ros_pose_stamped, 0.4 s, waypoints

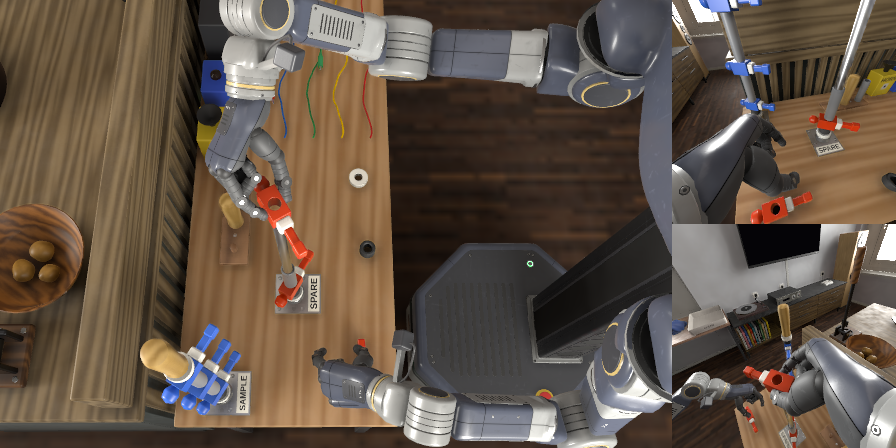R 559 22 1176, -44 51 -74, 76 65 0, 12, tips 16 27 124, 16 62 125, 7 45 62, -10 42 56, -22 42 51. L 463 157 835, 5 -54 -84, -100 -9 0, 28, tips 15 -17 125, 15 -77 125, 7 -43 74, -10 -41 66, -21 -39 60. Base. Camera 480 329 1920, -1 -35 -94, -100 0 1
right_pose: {position: {x: 0.5592, y: 0.0225, z: 1.1761}, orientation: {x: -0.392, y: -0.847, z: -0.150, w: 0.326}}
right_gripper: {position: 0.0122}
right_thumb: {thumb_x: 0.0161, thumb_y: 0.0266, thumb_z: 0.1242}
right_index: {index_x: 0.0163, index_y: 0.0622, index_z: 0.1253}
right_middle: {middle_x: 0.0067, middle_y: 0.0455, middle_z: 0.0624}
right_ring: {ring_x: -0.0100, ring_y: 0.0424, ring_z: 0.0560}
right_little: {little_x: -0.0220, little_y: 0.0418, little_z: 0.0508}
left_pose: {position: {x: 0.4635, y: 0.1570, z: 0.8351}, orientation: {x: 0.707, y: -0.647, z: 0.210, w: 0.192}}
left_gripper: {position: 0.0281}
left_thumb: {thumb_x: 0.0150, thumb_y: -0.0169, thumb_z: 0.1246}
left_index: {index_x: 0.0151, index_y: -0.0767, index_z: 0.1252}
left_middle: {middle_x: 0.0066, middle_y: -0.0432, middle_z: 0.0738}
left_ring: {ring_x: -0.0099, ring_y: -0.0406, ring_z: 0.0656}
left_little: {little_x: -0.0215, little_y: -0.0387, little_z: 0.0597}
base: {forward: 0.0000, left: 0.0000, turn_left: 0.000}

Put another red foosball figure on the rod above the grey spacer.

right_pose: {position: {x: 0.5598, y: 0.0223, z: 1.1740}, orientation: {x: -0.387, y: -0.838, z: -0.162, w: 0.348}}
right_gripper: {position: 0.0000}
right_thumb: {thumb_x: 0.0182, thumb_y: 0.0387, thumb_z: 0.1212}
right_index: {index_x: 0.0170, index_y: 0.0514, index_z: 0.1224}
right_middle: {middle_x: 0.0067, middle_y: 0.0451, middle_z: 0.0628}
right_ring: {ring_x: -0.0101, ring_y: 0.0426, ring_z: 0.0559}
right_little: {little_x: -0.0217, little_y: 0.0418, little_z: 0.0507}
left_pose: {position: {x: 0.4633, y: 0.1569, z: 0.8352}, orientation: {x: 0.707, y: -0.647, z: 0.210, w: 0.192}}
left_gripper: {position: 0.0282}
left_thumb: {thumb_x: 0.0146, thumb_y: -0.0172, thumb_z: 0.1245}
left_index: {index_x: 0.0149, index_y: -0.0761, index_z: 0.1252}
left_middle: {middle_x: 0.0066, middle_y: -0.0432, middle_z: 0.0739}
left_ring: {ring_x: -0.0099, ring_y: -0.0406, ring_z: 0.0650}
left_little: {little_x: -0.0213, little_y: -0.0387, little_z: 0.0598}
base: {forward: 0.0000, left: 0.0001, turn_left: 0.000}
